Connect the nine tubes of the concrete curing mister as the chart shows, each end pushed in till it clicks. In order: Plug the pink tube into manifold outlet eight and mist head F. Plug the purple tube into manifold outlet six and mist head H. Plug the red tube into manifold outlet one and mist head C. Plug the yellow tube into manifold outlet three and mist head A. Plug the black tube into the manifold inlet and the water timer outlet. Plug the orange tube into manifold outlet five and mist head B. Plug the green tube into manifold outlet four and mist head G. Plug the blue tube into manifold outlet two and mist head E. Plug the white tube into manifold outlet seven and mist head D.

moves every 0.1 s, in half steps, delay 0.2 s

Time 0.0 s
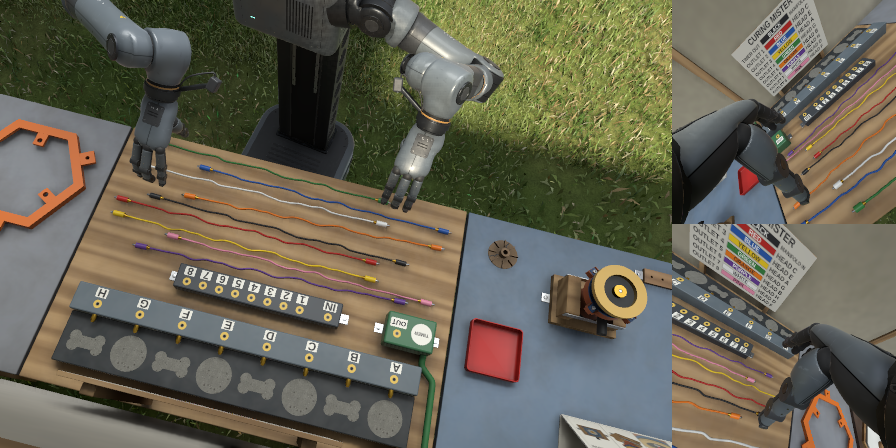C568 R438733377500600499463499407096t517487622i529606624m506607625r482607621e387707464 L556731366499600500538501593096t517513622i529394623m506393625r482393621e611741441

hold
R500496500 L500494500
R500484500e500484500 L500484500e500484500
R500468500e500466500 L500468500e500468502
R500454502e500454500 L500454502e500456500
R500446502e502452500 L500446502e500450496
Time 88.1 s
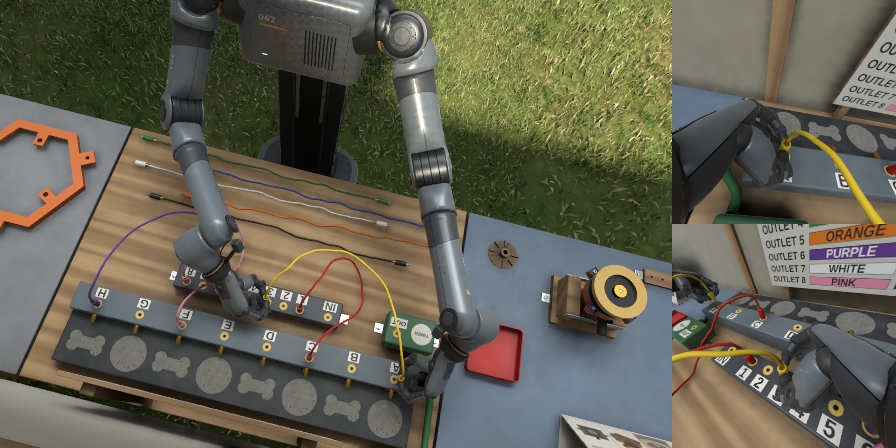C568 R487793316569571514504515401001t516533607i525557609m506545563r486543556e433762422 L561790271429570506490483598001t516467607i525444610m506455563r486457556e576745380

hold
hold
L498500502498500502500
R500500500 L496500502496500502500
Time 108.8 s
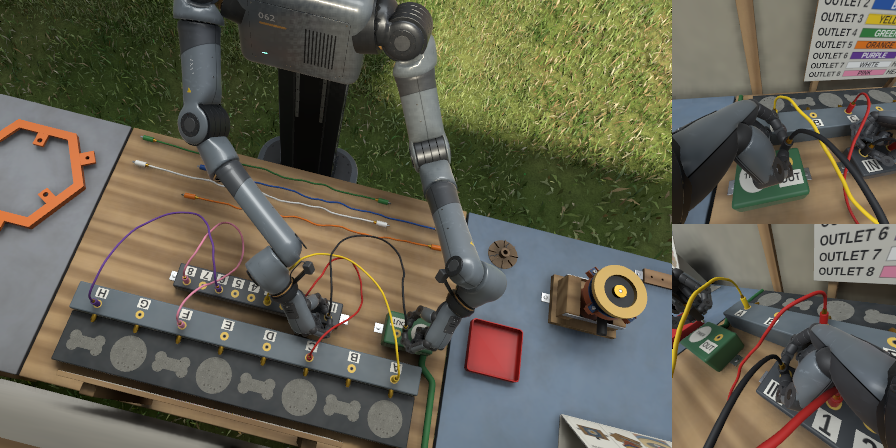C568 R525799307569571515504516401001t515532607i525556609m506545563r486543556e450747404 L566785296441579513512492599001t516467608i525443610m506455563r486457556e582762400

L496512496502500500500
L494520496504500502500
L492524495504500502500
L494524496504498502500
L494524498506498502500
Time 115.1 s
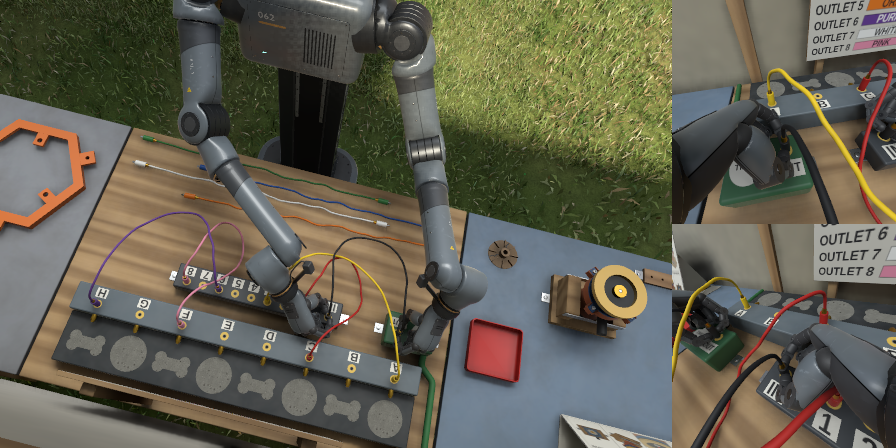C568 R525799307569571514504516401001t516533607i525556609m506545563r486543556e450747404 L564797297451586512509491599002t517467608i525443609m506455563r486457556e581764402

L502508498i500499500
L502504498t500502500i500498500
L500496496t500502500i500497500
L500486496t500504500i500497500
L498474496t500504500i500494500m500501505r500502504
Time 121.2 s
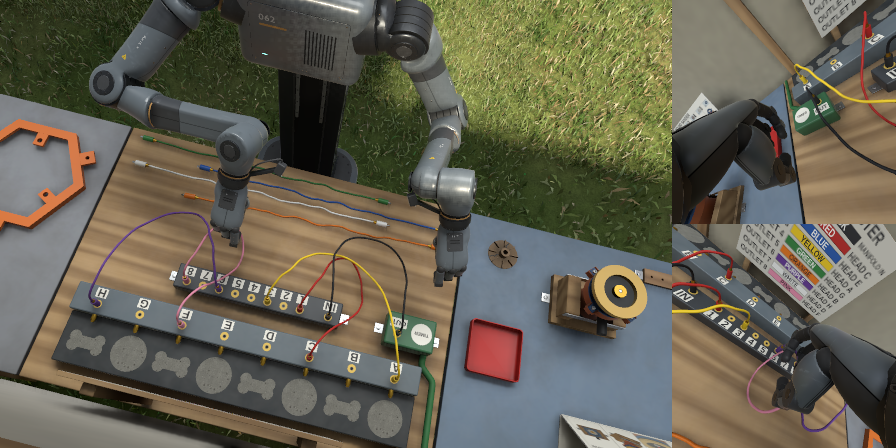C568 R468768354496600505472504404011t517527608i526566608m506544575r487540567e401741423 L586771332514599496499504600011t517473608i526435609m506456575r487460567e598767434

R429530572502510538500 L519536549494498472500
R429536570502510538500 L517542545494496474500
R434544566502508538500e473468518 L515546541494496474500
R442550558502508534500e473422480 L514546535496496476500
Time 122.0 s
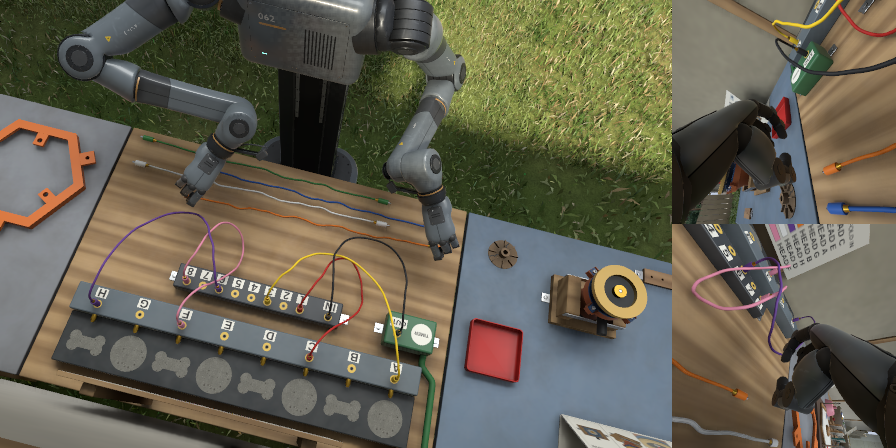C568 R439783382448585508462486409011t517527608i526566608m506544575r487540567e389724428 L594787351551585489497514599011t517473608i526435609m506456575r487460567e598763463

R487544515e500514506 L501530514
R494528506500500500500 L501520508
R498516500 L502512502
hold
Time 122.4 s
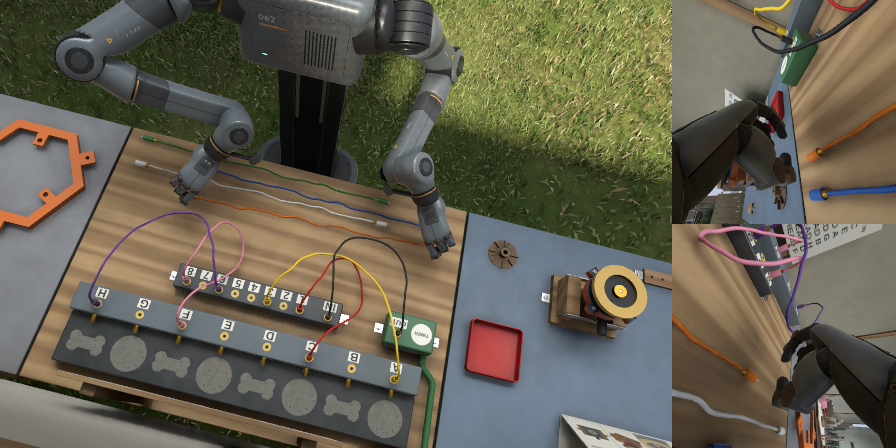C568 R433793387443582510461484409011t517527608i526566608m506544575r487540567e389721426 L595796354556582489498515599011t517473608i526435609m506456575r487460567e597762468

R502502500
hold
hold
hold
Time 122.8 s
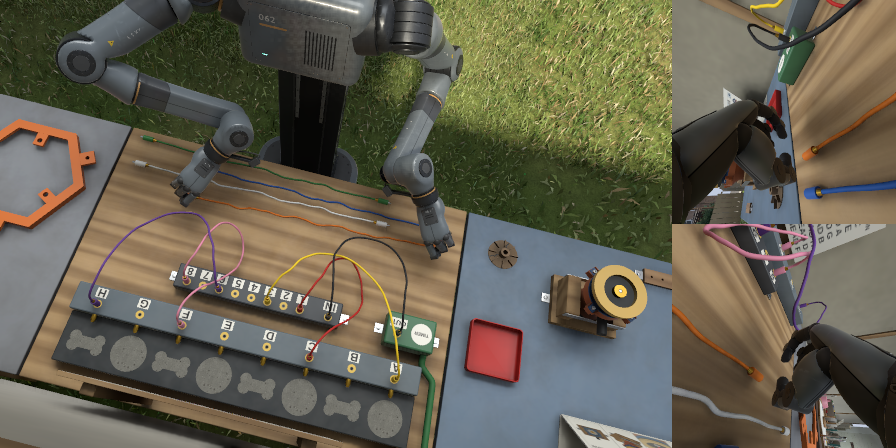C568 R433796387443582510461484409011t517527608i526566608m506544575r487540567e389722426 L596797355556582489498515599011t517473608i526435609m506456575r487460567e597762469

hold
hold
L502498502498500500500
L502496504
hold
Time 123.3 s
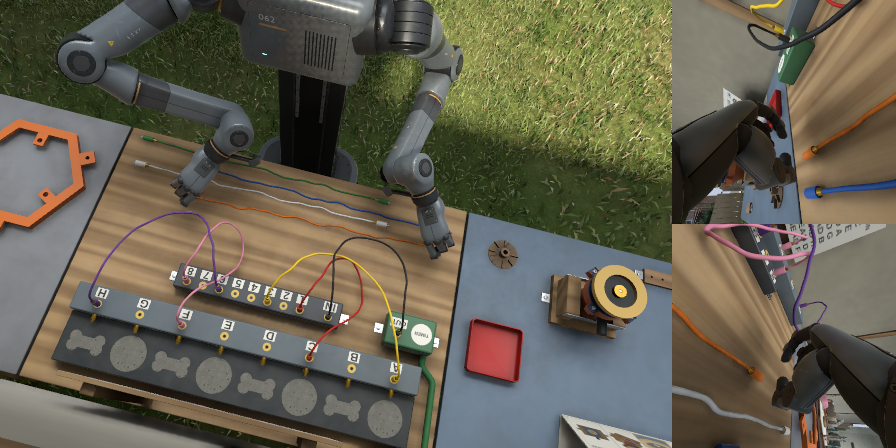C568 R433796387443582510461484409011t517527608i526566608m506544575r487540567e390722426 L596797355556582489498515599011t517473608i526435609m506456575r487460567e597762469

hold
hold
R500508500502500506500 L500508498500500494500
R502516500503500512500e520514477 L502516498501502486500
R504526500503498518500e540494442 L502522498499502480500
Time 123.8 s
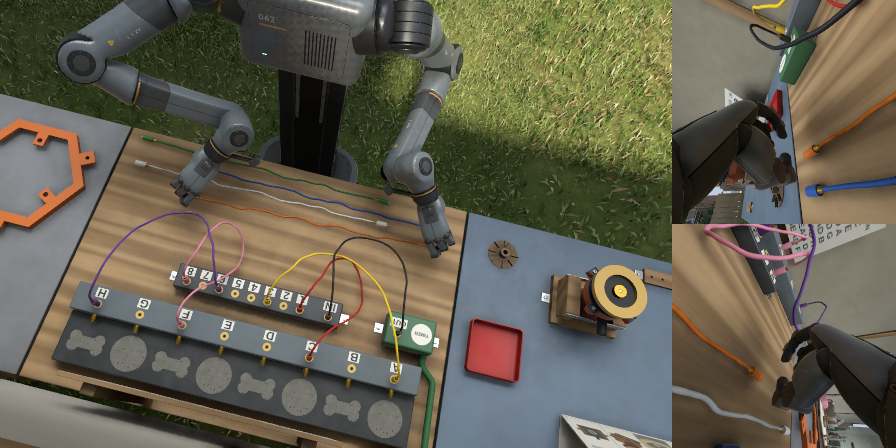C568 R432796388443582510461484409011t517527608i526566608m506544575r487540567e389722426 L596797355556582488498516599011t517473608i526435609m506456575r487460567e597762470

R504530498505498522500e566462404 L502528498499502478500
R502530496504498524500e583456397 L502532498500504476500
R500528498505500522500e579472421 L502532498500504476500
R500524500503500514500e553494457 L502526500499502486500
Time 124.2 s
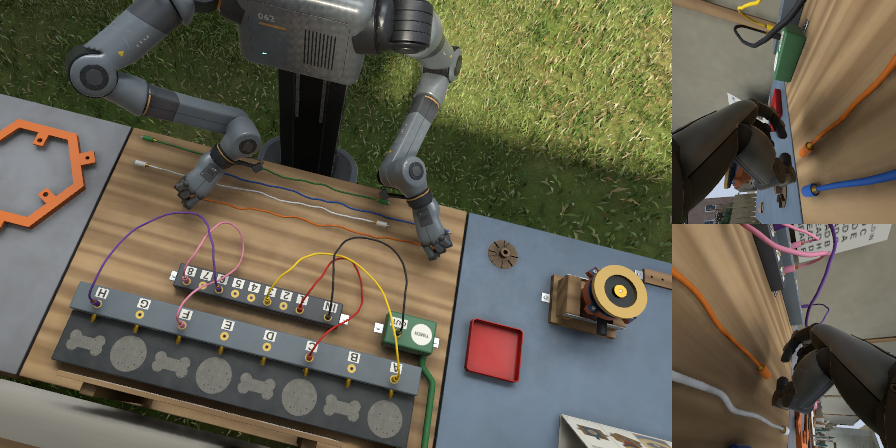C568 R433800388435575511464482409011t517527608i526566608m506544575r487540567e398720414 L596800355565575487501516599011t517473608i526435609m506456575r487460567e596762469

R500522502e525506484 L500522502
R500518502 L498518504
R500514500 L498514502
R500508498
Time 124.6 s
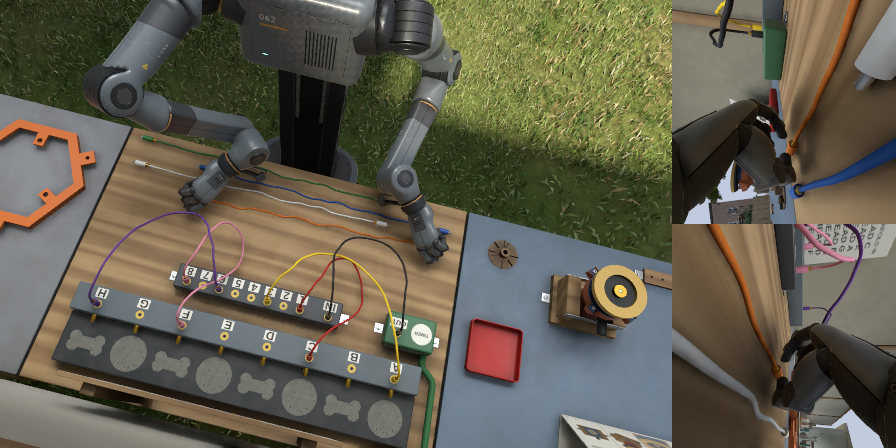C568 R432806387425565512467479408011t517527608i526566608m506544575r487540567e410717403 L597807355574566486505516599011t517473608i526435609m506456575r487460567e595763467

L502504498500500500500
R500502500
hold
hold
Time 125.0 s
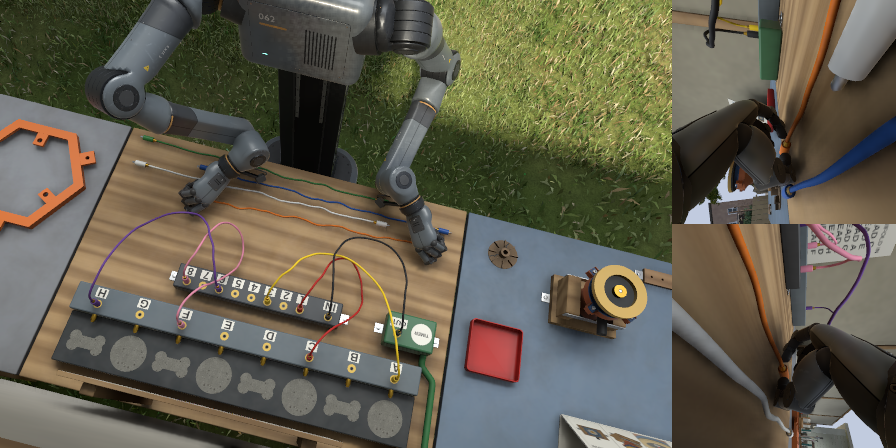C568 R432808387425566512467479408011t516527608i526566608m506544575r487540567e410719403 L597809355574566486505516599011t517473608i526435609m506456575r487460567e595763467

Rt502500500 L500502500
L500506500
Rt502499500
L500508500
L500508500
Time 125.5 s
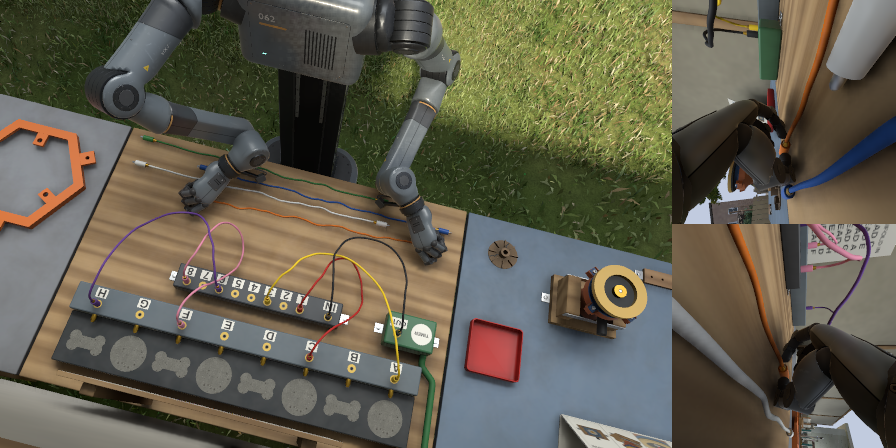C568 R432808387426566512467480408011t517528607i526566608m506544575r487540567e410719403 L597809355574566486505516599011t517473608i526435609m506456575r487460567e595764467

Rt502499501
hold
Li500500501
Rt502501501i500498501 Lt501498500i500502501
Rt501504500i500496500 L502502500t501496500i500504500
R500500500i500495500 L504496500i500505500
Ri500495500 L504498500500500498500t500497500i500505500
R498502500t500502500i499495500 L502502500t500498500i500505500
R498504500i500495500 L500506500i500505500
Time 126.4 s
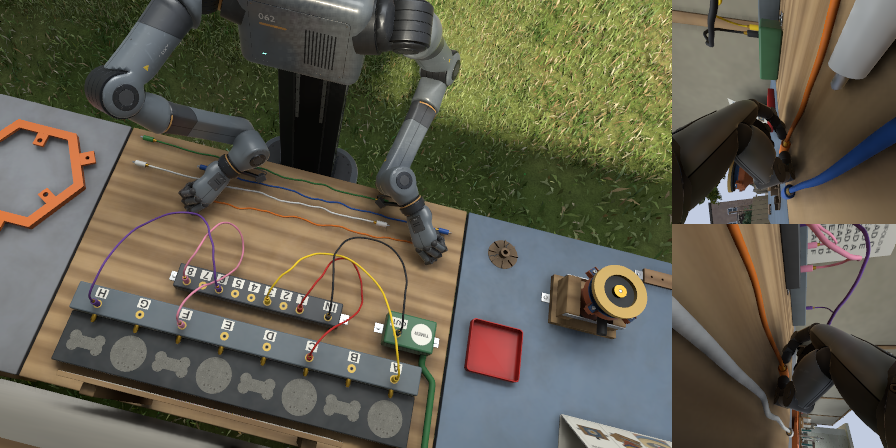C568 R432808387426566512467480408007t517530608i525563609m506544575r487540567e410719403 L597809355574566486505516599006t518470608i525438609m506456575r487460567e595763467

R500506502t500502500i500495500 L500506500t500498500i500505500
Rt500498500i500499500 L500508502t500499499i500502499
Rt501504497i500495497m500500499r500500499 Lt501493496i499507495m500500497r500500497
Rt502511495i499489494m500500497r500500497 Lt502487493i499513492
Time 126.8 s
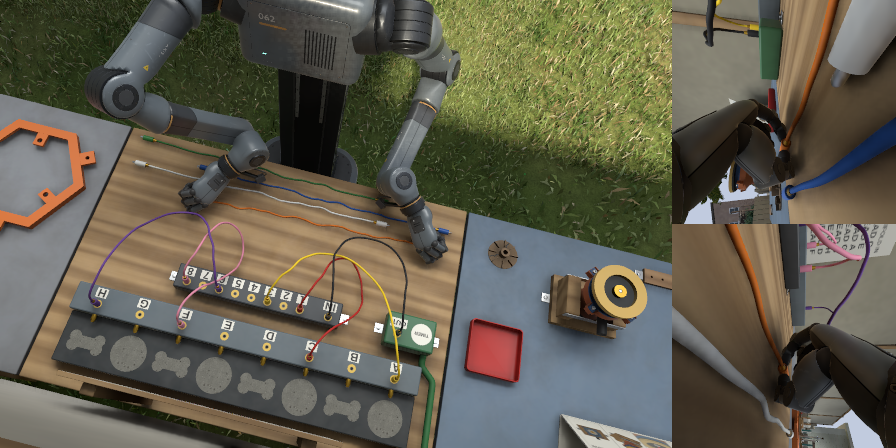C568 R432807387426566512467479408003t517532608i525559609m506544575r487540567e410719403 L598809354574565485505517598003t517469608i525442609m506456575r487460567e595763467

Rt502515492i499485491 L500506502t502486493i499514492m500500497r500500497
R500504502t502513494i499486492m500500497r500500497 L500504502t503485494i499515492m500500497r500500497
Rt502514494i499485492m500500497r500500497 Lm500500497r500500497
Rm500500497r500500497 Lt503485493i499516490m500500497r500500497
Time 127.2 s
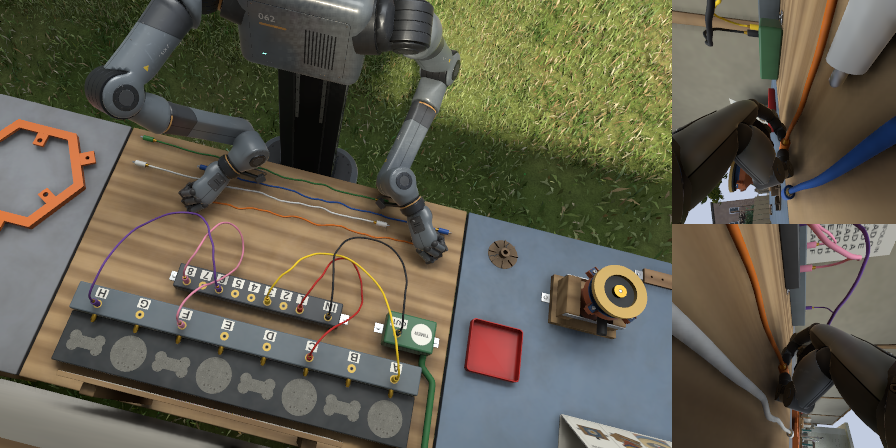C568 R432808387426566512467479408001t517533606i525558608m506544573r487540565e410719403 L598809354574565485505517598001t517467606i525442608m506456572r487460564e595764467

R500502502t503514494m500500497r500500497 L500502502i499516490m500500497r500500497
R502494502i499485491m500500497r500500497 L498494502
R502480500 L496482500m500500497r500499497
R506460496t504512494i499486491m500500497r500501498e498470494 L492462495t504487494i499514491m500500497
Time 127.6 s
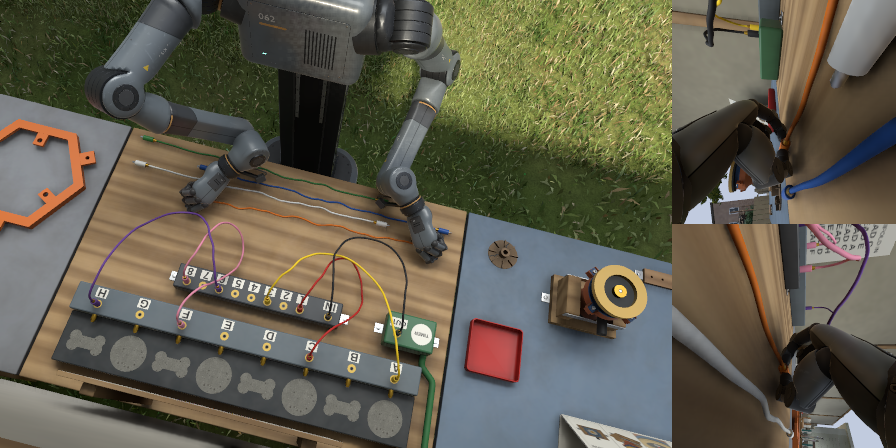C568 R432807387426566512467479408000t516534606i525558609m506544569r487540561e410719403 L598809354574565485505517598000t516466607i525443609m506456568r487459560e595764467

R508446495500500498500t503508497i499490494m500500497r500501498e503450488 L489448491500500502500t504492497i499511494m500500497r500499498e509498491
R513436489501498488500t503505498i499492495m500500497e486432499 L483432485503502508500t503495498i499508495r500499498
R515428481502494476500m500501498r500501499e465418518 L477422476507502518500t503494498m500499498r500499499
R516430477504492468500t503507497i499491494 L472422470508502527500t503493497i499509495m500499499
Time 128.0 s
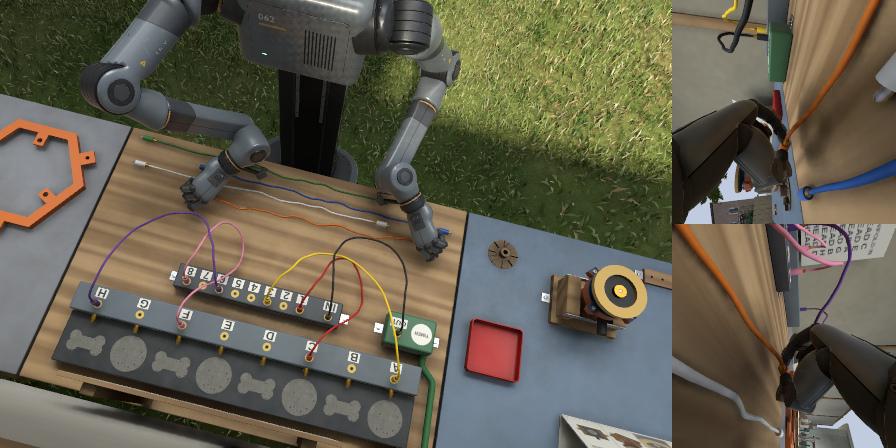C568 R433800387426566512467480408000t516534607i525558609m506544565r487541558e410712402 L596802354574566485505516599000t516466607i525443609m506456565r487458557e596763467

R514436475504490464500t502509496i499490494r500501499 L468428466510502533500t503491496i499510494
R516442469502490464500t502511495i499488493 L467438460510502535500t503489495i499511493
R524444465502490464500t502509496i499490494e433488578 L465444454510502533500t503487494i499513492
R522454465504492466500t502508497e424552593 L467454456510502531500t503486493i499514490
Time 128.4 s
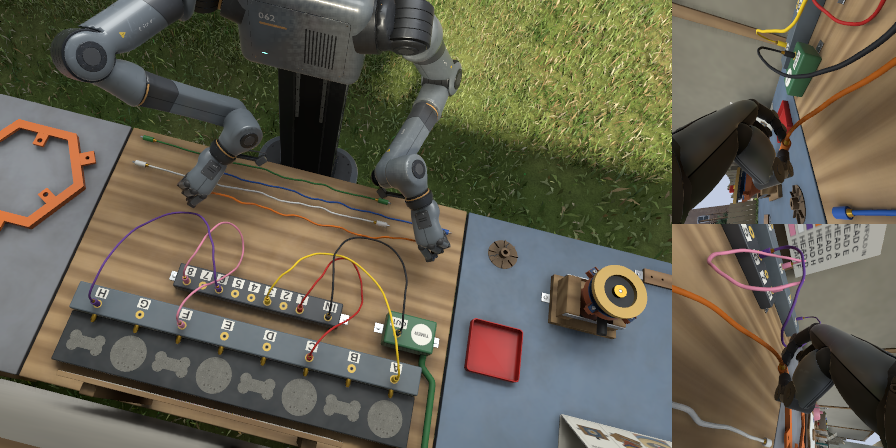C568 R437787383439578510468488406001t517533607i525557609m506545563r487542557e400695409 L591788349563577488504512599001t517467607i525443609m506455563r486458556e596766458

R512464467504494472500t502506498i499492495e439570582 L469462460508502527500t503487494i499513491
R506468464502494474500t503508497i499490494e462544560 L469466460506502524500t503489495i499512492
R515468457502492470500t503510496i499489493 L465468450508502529500t503491496i499510494
R523466447502490466500t502509497i499490494 L464470440510502533500t503493497i499509495
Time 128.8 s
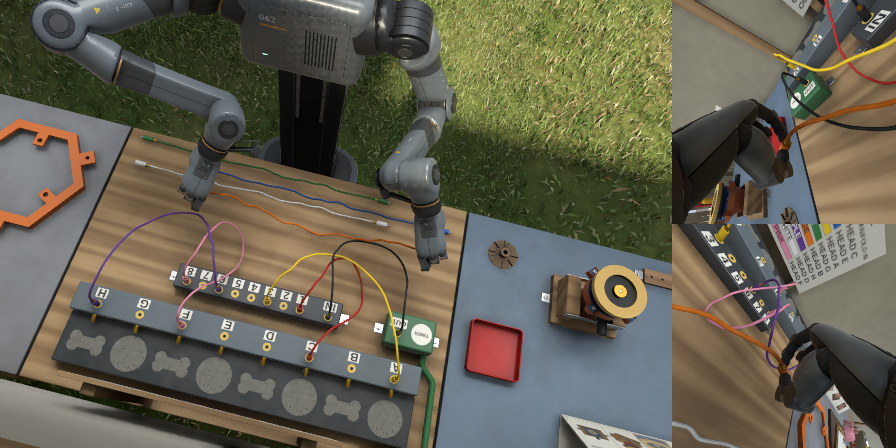C568 R443776375462592509473499404001t517533607i525557609m506545563r486543556e387700426 L582776338540591494504505600001t516467607i525443609m506455563r486458556e592771441

R528470442502490464500t502510496i499489493 L460474435510502535500i499508495
R526476440502490464500t503512495i499488492 L456476433510502535500
R524480437502490462500t503513494i499486491 L454478433510502535500t502492496i499509494
R524484437502492462500t504515493i499485490 L454482433510502535500t502492497i499509495
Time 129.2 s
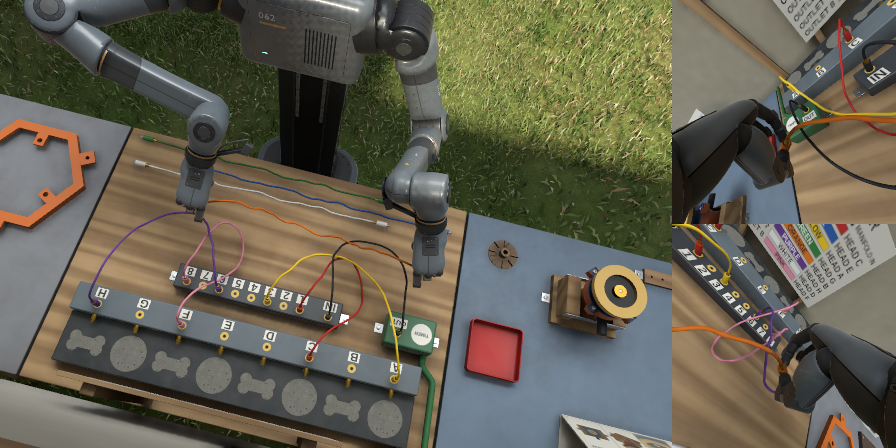C568 R448769364484598510481506402001t517533607i525557609m506545563r486543556e384699431 L573770326518598500505499600001t517467607i525443609m506455563r486458556e585770423

R526492436502492462500 L456490433508502535500t502491496i499510494
R528500434502490462500t504516492i499483489 L456496431508502535500t502489495i499511492
R526506434502490462500 L456500431508502535500t503487494i499513491
R524512435502492462500 L456504429510502535500t503486493i499514490
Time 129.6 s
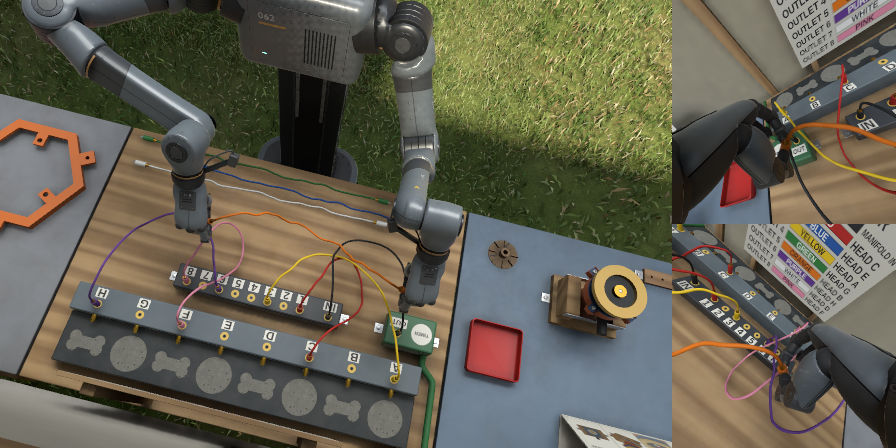C568 R453766352507599512489512401001t517533607i525557609m506545563r486543556e385698430 L563767314495600507507494600002t517467607i525443609m506455563r486458556e577767406

R524522437502492462500 L456510429510502535500t504484492i499516489
R524528439502492462500 L458516431508502535500
R522538443502492464500 L460526433508500535500
R521546447502490464500 L462534433508500535500
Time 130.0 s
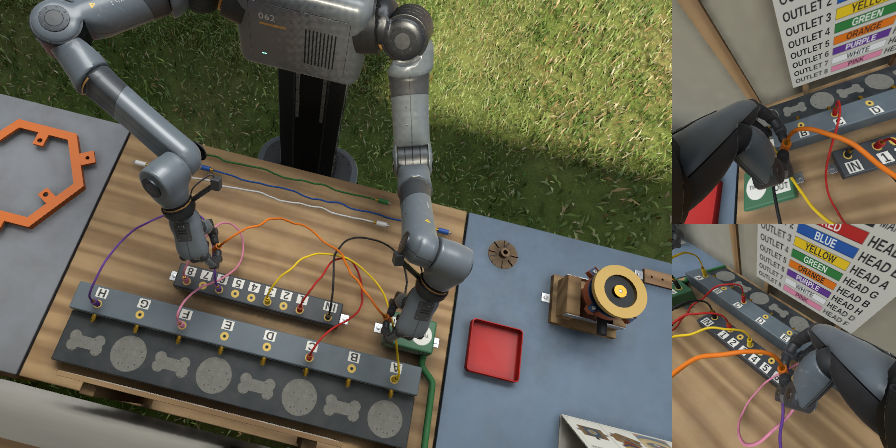C568 R460767338533593515500516401001t516533607i525557609m506545563r486543556e388703424 L552767299469594515512488599001t517467607i525443609m506455563r486458556e570760393

R519558455504490464500 L464544436508500533500
R515564461504492466500 L470554442506500526500
R510568473501496480500e533558478 L477560456503500514500
R507564484501498492500e529540480 L486558473500498504500
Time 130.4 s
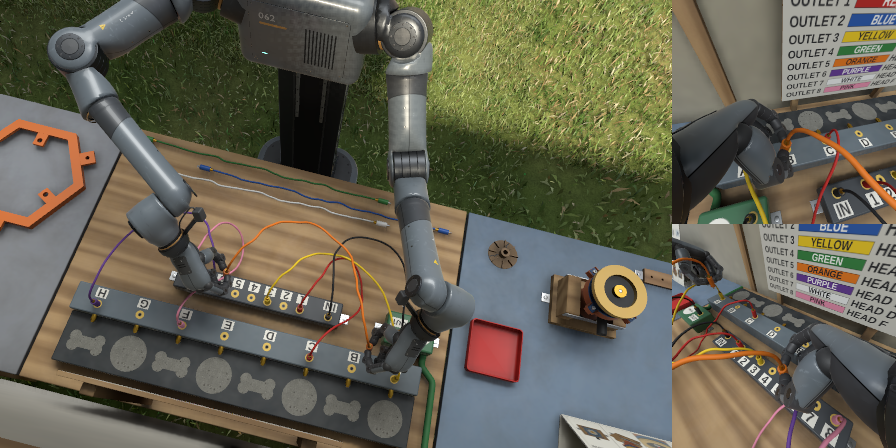C568 R466776325558579522514517402001t516533607i525557609m506545563r486543556e394714417 L541773283444580523518484597001t517467607i525443609m506455563r486458556e565751383

R507548492 L495548488
R504534498t504517492i499484489 L500534496
R500520500t503515493i499485491 L502520498t504486494i499514491
R498510500t502510496i499489494 L502510498t503491497i499510494r500499499
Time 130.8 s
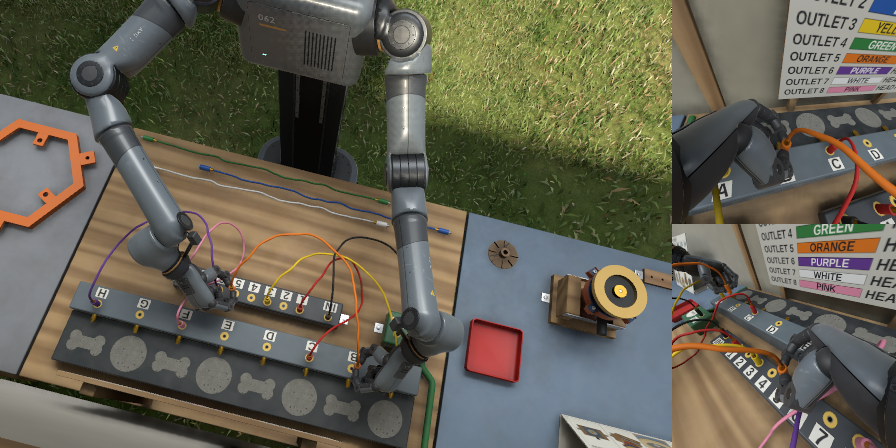C568 R468789320565572525518517403001t516533607i525557609m506545563r486543556e400724413 L537785277439575525519483597001t517467607i525443609m506455563r486458556e563745377

Rt502509497i499491495 Lt503494498i499508495
Rt503511496i499489494 L500502500
Rt503513494i499487492
Rt503514493i499486491 Lr500500501
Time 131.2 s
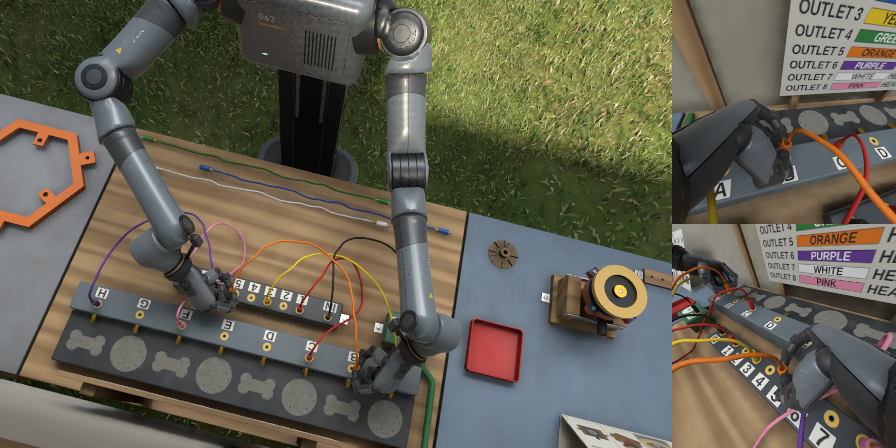C568 R468792320565572524518517403001t516533607i525557610m506545563r486543556e401725413 L537787276439575524518484597001t517467607i525443609m506455563r486457556e563745377

Rt504517492i499484489
R500502500i499483488 L500502500
R500504502t505517492 L498508502498500502500
R502508504500500496500 L494514502498500506500
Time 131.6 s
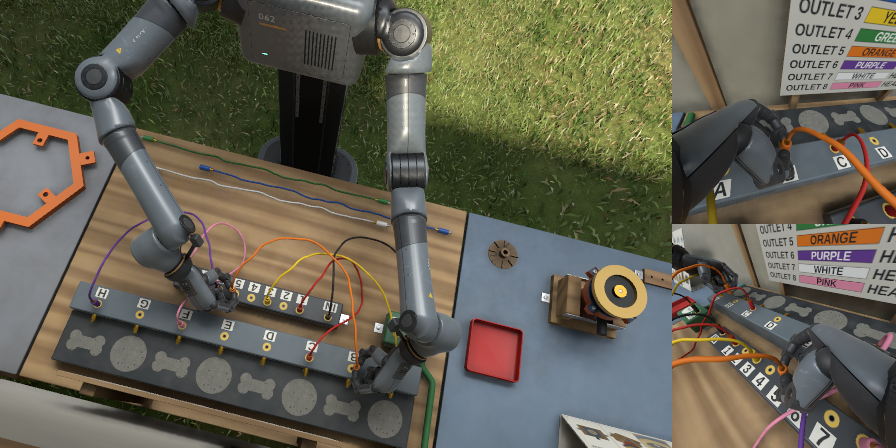C568 R468792320564573524518517403001t515534607i525557610m506545563r486543556e401725413 L537788277439576524518484597002t518467608i525443609m506455563r486457556e563745377

R502510504 L494518502497500508500
R500510502498500496500 L494516502497500508500
R500506500 L498512502
R500504500500500498500 L500506500
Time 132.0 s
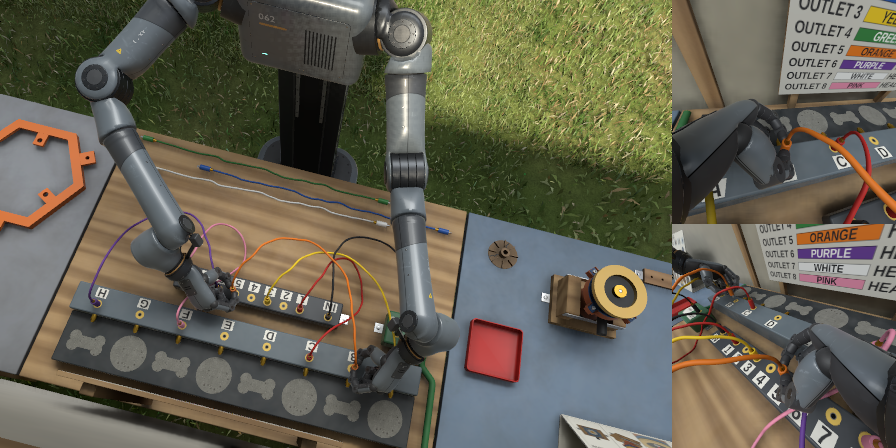C568 R468793321566572524518517403001t515534607i525557610m506545563r486543556e401726413 L536790277436574523519486597002t518467608i525443609m506455563r486457556e562746378

Lt501491497i499509494
Lt502490496i499511493
R502502498 Lt502488495i499512492
R502502498502500498500t505516492i499484489 L500502500500500502500t503487494i499513491
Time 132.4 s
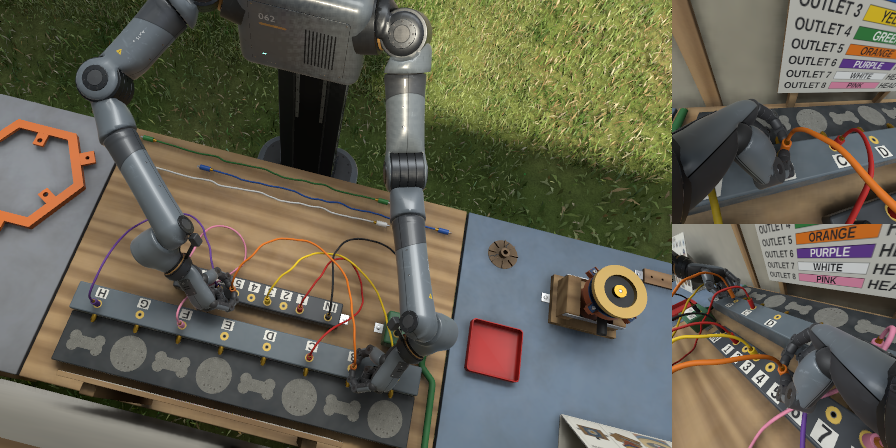C568 R468793321566571524518516403001t515534607i525557610m506545563r486543556e401727413 L535791277435573522519487597002t518467608i525443609m506455563r486457556e562746378

R502504498502500496500 L500504498498500504500t503486494i499515491
R502506498502500496500t505515493i499485490 L500506498496502506500i499515490
R500508498t504515493 L500510498498502504500
R500510498 L500512498
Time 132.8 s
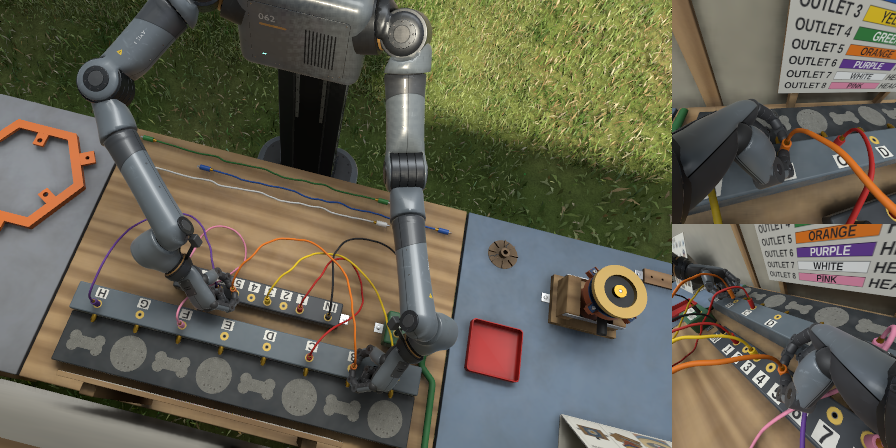C568 R468794321567570524518517403001t515534607i525557610m506545563r486543556e402728413 L535791277435573521519488598001t517467608i525443609m506455563r486457556e562747378

R500512498t504514494i499486491 L500512498
R500510498 L500512500
Li499514491
hold
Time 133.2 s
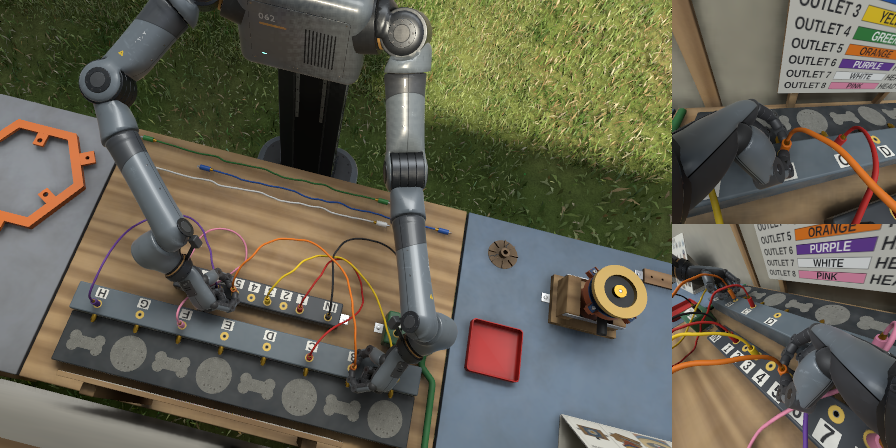C568 R468795321568570524518517403001t515534607i525557610m506545563r486543556e403729413 L535793277434573520519490598001t517467608i525444609m506455563r486457556e562746378

hold
hold
R500508498t505516492i499484489 L500512498504500500500t504484493i499516489
R500512498t505519490i498482487 L500514498t504481491i499518487
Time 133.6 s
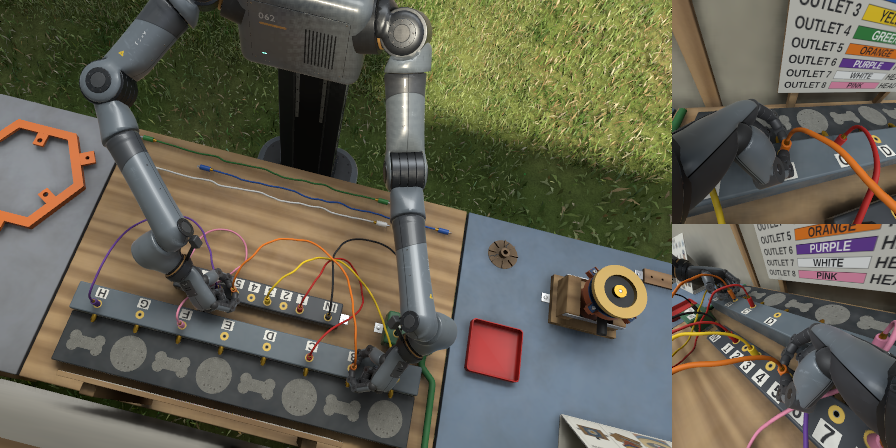C568 R469795321568570524518517403000t515534607i525557610m506545563r486543556e403729413 L535793277434573520519490598001t517467608i525444609m506455563r486457556e562746378

R500512498 L502514500504502500500
R500512498i498481486 L502514500t504481490
R500514496 L500516498
L500518498
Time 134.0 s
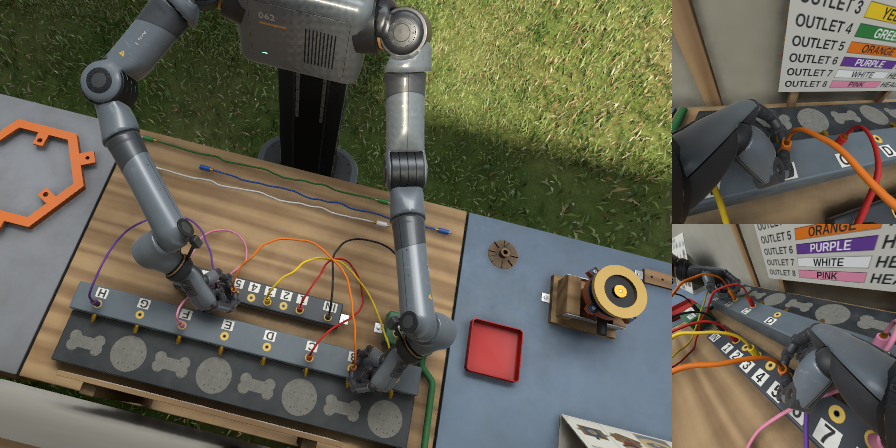C568 R469795321568570524518517403000t514534607i525557610m506545563r486543556e403729413 L535793277435573520519489598001t517467608i525443609m506455563r486457556e562746378

R500516498 L500520498
R500518496 L500520498
R498524496 L500526500
R498528496 L502530500
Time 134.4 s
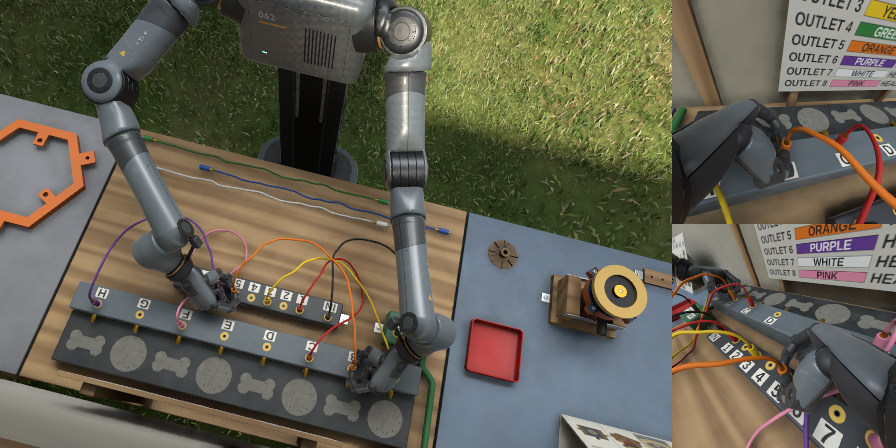C568 R469796321568570524518516403000t514534607i525557610m506545563r486543556e403730413 L535793277435573521519489598001t517467608i525444609m506455563r486457556e562745377

R498530498 L502534498502500496500
R498534498 L500536498501502492500
R498534498 L498536500499502490500t502481490i499518488
R498530496 L498532500499502492500
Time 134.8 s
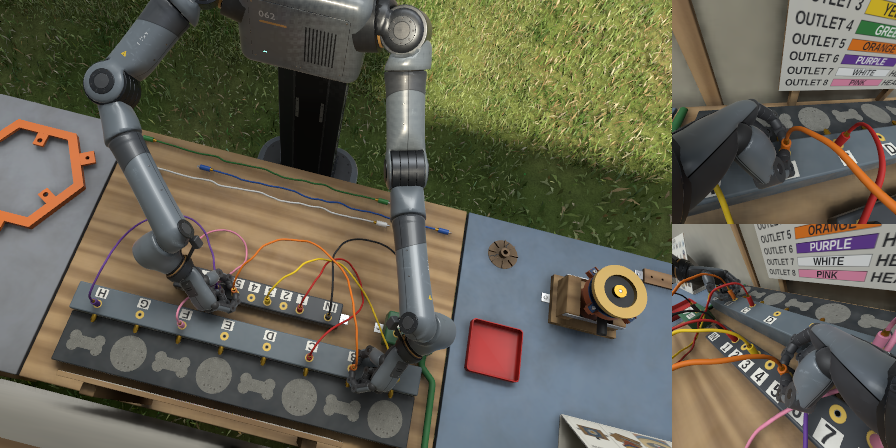C568 R469796321568570524518516403001t515534607i525557610m506545563r486543556e404731413 L536794277436575519518490598002t518467608i525443609m506455563r486457556e562745377

R498528498 L500528500502502496500
L500528498
hold
L500528498504500500500
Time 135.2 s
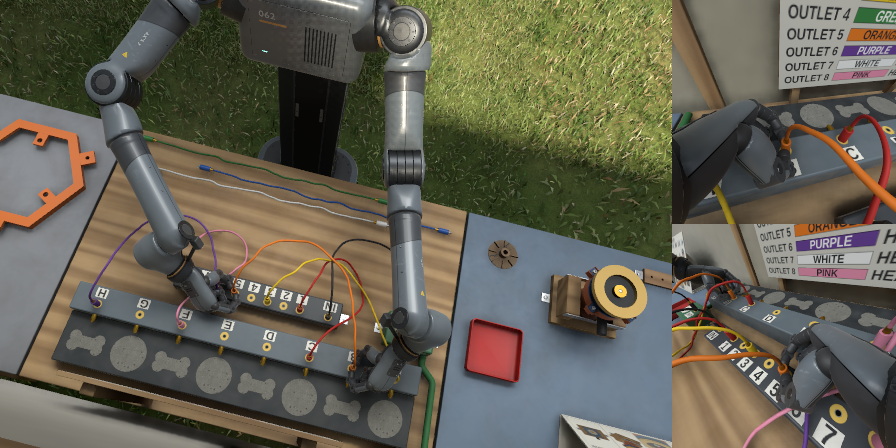C568 R469798321568570523517516403001t515534607i525557610m506545563r486543556e404731413 L536796277441579517518493598002t518467608i525443609m506455563r486457556e562748379

hold
hold
hold
R498520498t505519491i499481487 L500520498t501485493i499514491
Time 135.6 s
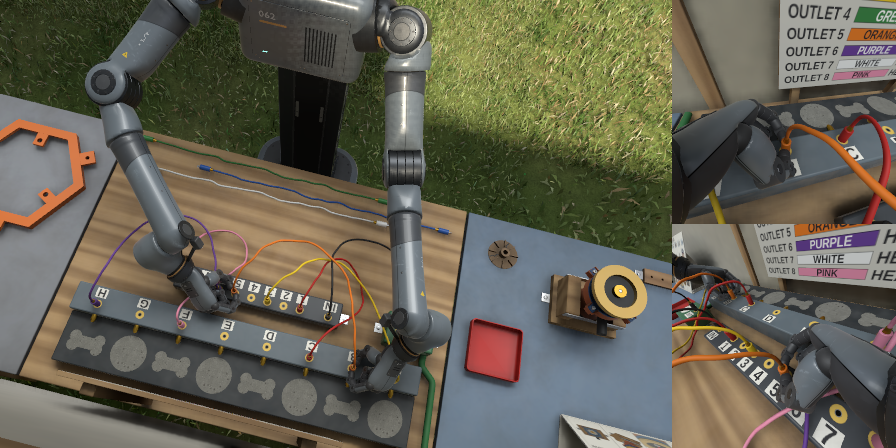C568 R469798321568570523517516403001t515534607i525557610m506545563r486543556e404731413 L536796277441579517518492598002t518468607i525443609m506455563r486457556e561747379

R500512498t504513494i499487491m500500502r500499503 L500514498t500495498i499505498
R500506498t503502499i500499497m500499504r500499505 L500506500t500501500i500499500
R500500498t502494501i501508499m500499509r500497507 L500500500t500501500
R498492498t502493501i501509499m500500507r500498507 L502492498t500502500i500498500
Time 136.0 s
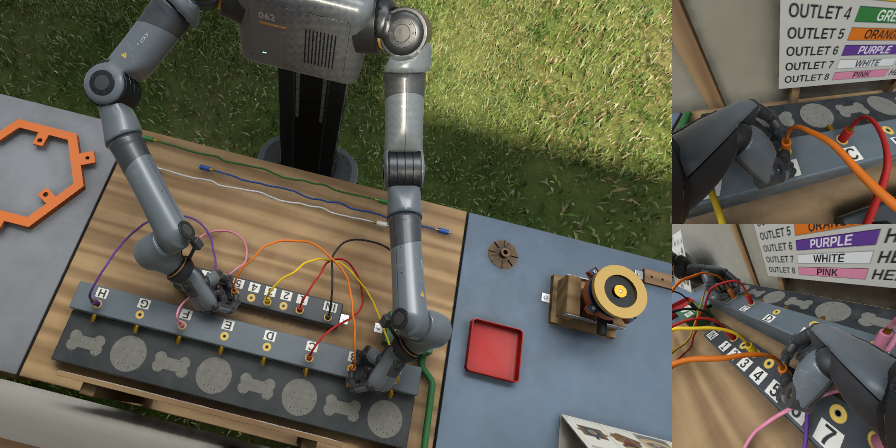C568 R469798321568570524518516403001t515534607i525557610m506545564r486542557e404731413 L536796277442579518518492598002t518468608i525444609m506455563r486457556e562748379

R498482498t501493501i501509500m500500506r500500506 L504482498t500503500i500497500
R492468495t500496501i500504501m500500504r500501504 L508466497t500506501i501493500m500500502r500501501
R488456495i500500501e488474499 L510456495i501493500m500501506r500501505
R486450493t500501500i500499500 L514450493t500502500m500500506
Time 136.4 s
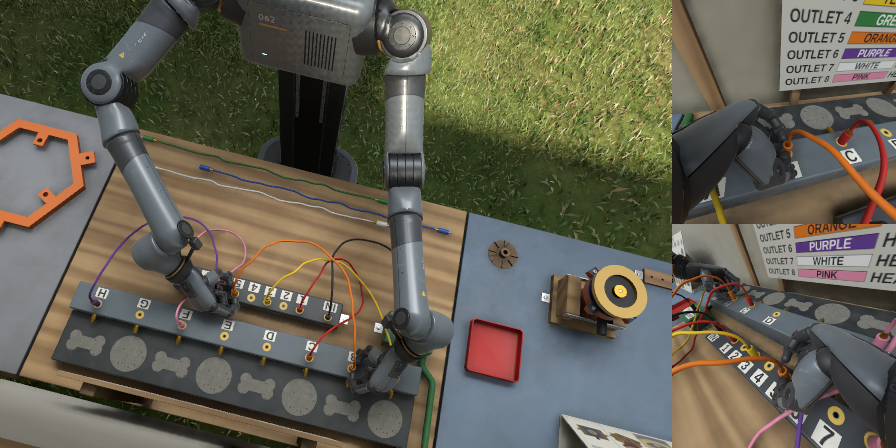C568 R468795321567570525518517403012t518526608i526566608m506544573r487540566e403730413 L536793276442579519518491598006t518471608i525440609m506455563r486457557e562749380

R484452493 L516452493m500500506r500501505
R484460493 L514460493t500498499m500500506r500501505
R486472495 L512474495r500501504
R492486497 L508488497m500501503r500501503
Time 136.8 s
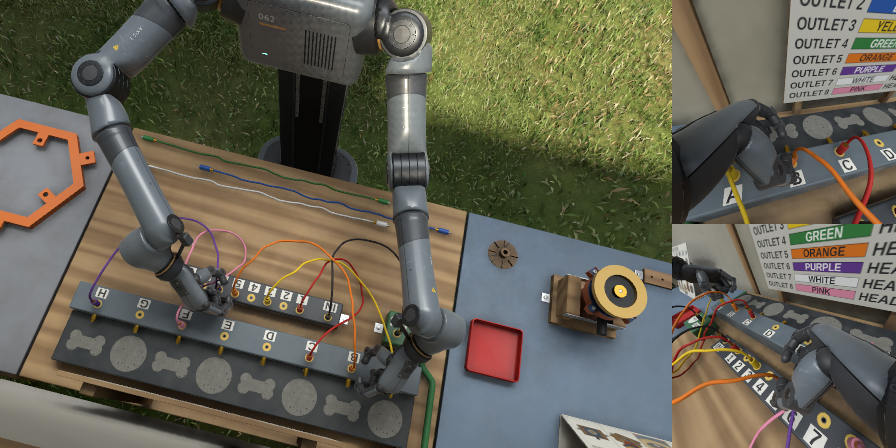C568 R465785319568569524518517403012t518526608i526566609m506544575r487541567e400724413 L539783275441579518518491598012t518474608i526434609m506456570r487458562e564746378

Lr500501502
L500500500m500500501
hold
R500500500
R500490500e500488498 L500490502e498492500
